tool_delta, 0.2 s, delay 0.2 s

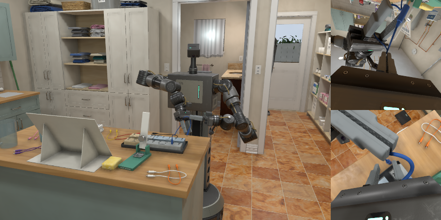R 130 511 1485, 27 82 -51, -67 -22 -71, 36. L 151 424 1476, -99 -14 5, -5 0 -100, 2. Base. Camera 631, 0 25 97, 100 0 0

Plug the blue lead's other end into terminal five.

R496498477498504508500 L500500500500500500501 B500500500
